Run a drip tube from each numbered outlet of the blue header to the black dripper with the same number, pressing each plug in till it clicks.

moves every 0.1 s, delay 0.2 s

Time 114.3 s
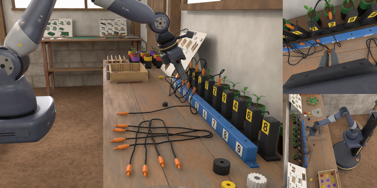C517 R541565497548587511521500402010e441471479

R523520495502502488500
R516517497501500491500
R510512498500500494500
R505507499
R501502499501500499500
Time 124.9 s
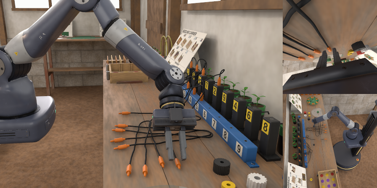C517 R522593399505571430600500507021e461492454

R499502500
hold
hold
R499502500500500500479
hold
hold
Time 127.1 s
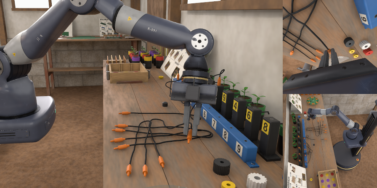C517 R531579408490595471595500468011e460494448

R510495510511514495500
R510494510511514494500
R509494509510514493500
R509494509510514492500
R510494510509513492500
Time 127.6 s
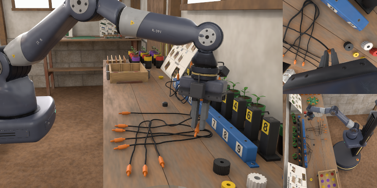C517 R537576413496600493583500444011e462498444

R511495511509513492500
R511495510509514491500
R510494510508514491500
R510493510507513491500
R510494510507513490500
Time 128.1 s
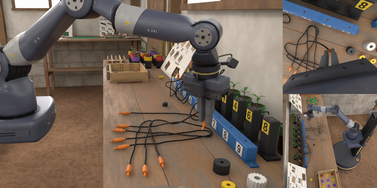C517 R543574418511599510566500425011e460496442

R510494510507514489500
R510494510506514489500
R510494510505513489500
R511494511505513488500
R511494510505513488500
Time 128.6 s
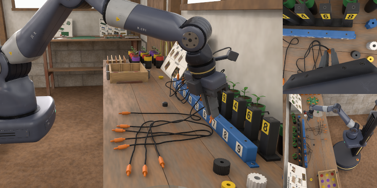C517 R549571424533593516544500410011e456490443

R511494510504514488500
R512496510503514488500
R516502509503511487500
R520510508503509486500
R518514505502505489500
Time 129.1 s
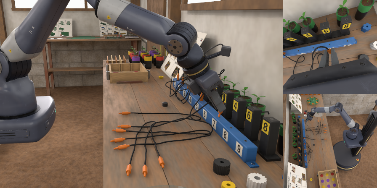C517 R556569429557582512520500402011e452484447

R515515503501502492500
R510511502500500494500
R504506501500500497500
hold
R500500500
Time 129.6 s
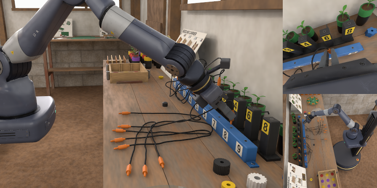C517 R565576431570571509514500401011e456488448

hold
R499499501
hold
hold
hold
